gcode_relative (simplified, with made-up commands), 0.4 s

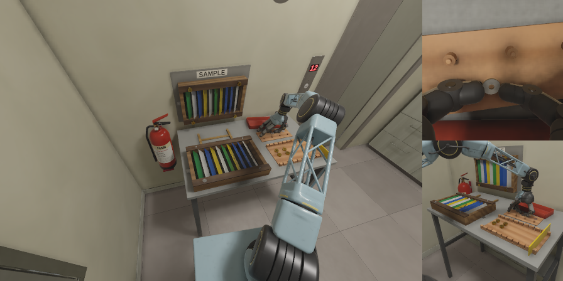R 835 -405 6, 1 10 -99, 3 99 10, 15, tips 0 -22 158, 30 101 173, 0 17 160, -30 101 174. Base. Camera 21 191 796, 71 -10 -70, -15 -99 0

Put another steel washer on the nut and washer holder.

G91 G1 X0.0 Y-0.1 Z8.6 A0.0 B0.0 C0.0 S33.2
M100 (thumb) 0.0 -8.0 -0.1
M100 (index) 0.0 18.5 -12.3
M100 (middle) 0.0 8.6 0.2
M100 (ring) 0.0 15.9 -9.6
